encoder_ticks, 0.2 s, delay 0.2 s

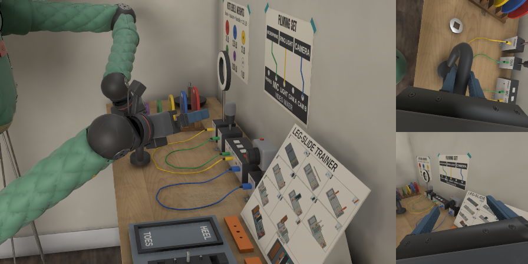R joints -17 38 47 122 107 -58 118, 563 -586 372, 83 56 -7, 55 -77 31, 110. L joints 86 27 -112 129 53 -101 11, 571 65 126, 40 34 -85, 92 -16 37, 28. Torso joints 762. Base. Camera 292 -1665 738, 26 91 -34, 96 -28 -1
1851,2478,2585,3435,3270,1384,3395,110,3023,2353,768,3515,2651,900,2175,28,762,0,0,2048

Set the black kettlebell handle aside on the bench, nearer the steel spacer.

1851,2477,2585,3435,3270,1384,3395,110,3022,2353,767,3516,2649,898,2176,0,762,0,0,2048
